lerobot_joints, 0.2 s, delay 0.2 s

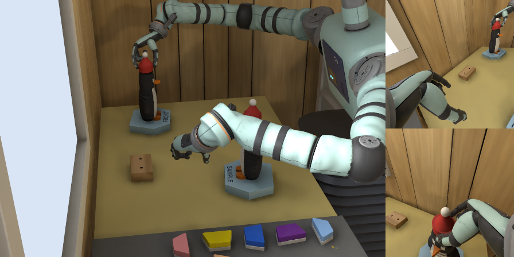R joints 74 69 -44 81 118 -61 48, 664 -235 205, -5 63 -78, 100 7 -1, 26, tips 13 12 104, 13 65 105, 6 37 53. L joints 51 78 -27 98 123 -66 33, 560 273 152, -17 -47 -87, -94 33 0, 40, tips 13 -3 105, 13 -75 105, 5 -37 62. Torso joints 152. Base. Camera 625 1406 805, -6 -89 -45, -100 8 -2
{"right_j1.pos": 74.2, "right_j2.pos": 69.0, "right_j3.pos": -43.6, "right_j4.pos": 80.8, "right_j5.pos": 117.6, "right_j6.pos": -61.3, "right_j7.pos": 47.7, "right_grip.pos": 33, "right_thumb_x.pos": 13.3, "right_thumb_y.pos": 12.4, "right_thumb_z.pos": 104.5, "right_index_x.pos": 12.9, "right_index_y.pos": 65.5, "right_index_z.pos": 105.2, "right_middle_x.pos": 5.6, "right_middle_y.pos": 37.4, "right_middle_z.pos": 52.8, "left_j1.pos": 50.9, "left_j2.pos": 78.4, "left_j3.pos": -27.4, "left_j4.pos": 98.4, "left_j5.pos": 122.8, "left_j6.pos": -65.8, "left_j7.pos": 32.5, "left_grip.pos": 49, "left_thumb_x.pos": 12.7, "left_thumb_y.pos": -3.4, "left_thumb_z.pos": 104.6, "left_index_x.pos": 13.0, "left_index_y.pos": -74.8, "left_index_z.pos": 105.4, "left_middle_x.pos": 5.3, "left_middle_y.pos": -36.6, "left_middle_z.pos": 62.0, "t1.pos": 151.6, "forward.pos": 0.0, "left.pos": 0.0, "turn_left.pos": 0.0}

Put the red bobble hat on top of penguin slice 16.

{"right_j1.pos": 74.1, "right_j2.pos": 69.3, "right_j3.pos": -45.2, "right_j4.pos": 81.1, "right_j5.pos": 117.2, "right_j6.pos": -59.3, "right_j7.pos": 47.3, "right_grip.pos": 13, "right_thumb_x.pos": 14.5, "right_thumb_y.pos": 24.4, "right_thumb_z.pos": 102.5, "right_index_x.pos": 13.8, "right_index_y.pos": 54.8, "right_index_z.pos": 103.5, "right_middle_x.pos": 5.6, "right_middle_y.pos": 37.5, "right_middle_z.pos": 52.7, "left_j1.pos": 50.9, "left_j2.pos": 78.2, "left_j3.pos": -27.5, "left_j4.pos": 98.3, "left_j5.pos": 122.7, "left_j6.pos": -65.9, "left_j7.pos": 32.4, "left_grip.pos": 49, "left_thumb_x.pos": 12.7, "left_thumb_y.pos": -2.9, "left_thumb_z.pos": 104.5, "left_index_x.pos": 13.1, "left_index_y.pos": -74.8, "left_index_z.pos": 105.3, "left_middle_x.pos": 5.3, "left_middle_y.pos": -36.5, "left_middle_z.pos": 61.3, "t1.pos": 152.4, "forward.pos": 0.0, "left.pos": 0.0, "turn_left.pos": 0.0}
